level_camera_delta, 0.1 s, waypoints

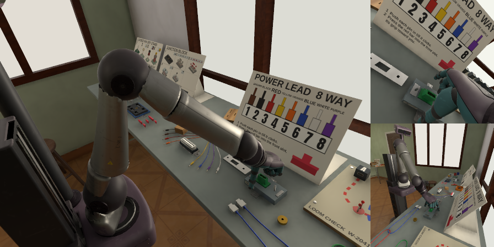R 191 604 567, 1 100 1, 83 -1 56, 71, tips 15 -12 123, 15 105 123, 6 43 74, -10 41 66, -21 39 59. Base. Camera 650, -7 53 84, 99 12 0

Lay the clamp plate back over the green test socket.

R500493500500500500484t500511501i500482497m500501500r500500500l500500500 B500500500
